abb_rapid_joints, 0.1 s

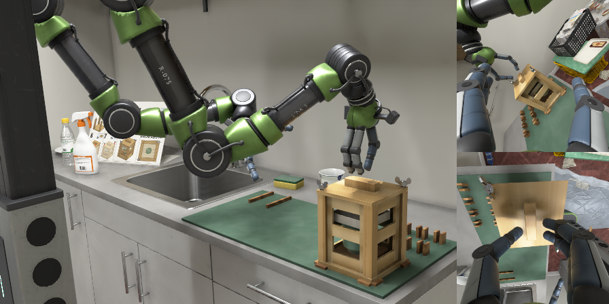R joints 40 16 109 23 -96 145, 475 -507 252, -7 -2 -100, -100 -5 7, 32, tips 0 -25 146, 12 24 147, -12 24 147. L joints -35 24 75 52 -103 -43, 419 -276 264, -29 -95 -14, -51 27 -82, 126, tips 0 75 145, 12 -74 147, -12 -74 147. Torso joints 835. Base. Camera -474 -1132 559, 64 73 -23, 74 -67 -5
T_ROB_R: MoveAbsJ [40.1,15.8,109.2,23.0,-95.9,145.3], vmax, fine, tool0;
T_ROB_R: g_MoveTo 31.8;
T_ROB_R: Set_thumb [0.0,-25.0,145.7];
T_ROB_R: Set_index [11.5,24.0,146.7];
T_ROB_R: Set_middle [-11.5,24.0,146.7];
T_ROB_L: MoveAbsJ [-34.7,24.0,74.6,51.8,-103.2,-43.4], vmax, fine, tool0;
T_ROB_L: g_MoveTo 126.1;
T_ROB_L: Set_thumb [0.0,75.2,145.4];
T_ROB_L: Set_index [11.5,-74.0,146.6];
T_ROB_L: Set_middle [-11.5,-74.0,146.6];
Set_torso [834.8];
Set_base [0.0,0.0,0.0];

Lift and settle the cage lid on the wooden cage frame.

T_ROB_R: MoveAbsJ [37.7,13.8,116.0,21.5,-98.9,133.2], vmax, fine, tool0;
T_ROB_R: g_MoveTo 25.5;
T_ROB_R: Set_thumb [0.0,-20.9,144.7];
T_ROB_R: Set_index [11.5,19.8,146.1];
T_ROB_R: Set_middle [-11.5,19.8,146.2];
T_ROB_L: MoveAbsJ [-34.7,23.9,74.8,51.8,-103.3,-43.4], vmax, fine, tool0;
T_ROB_L: Set_index [11.5,-74.1,146.5];
T_ROB_L: Set_middle [-11.5,-74.1,146.5];
Set_base [0.0,-0.1,0.0];
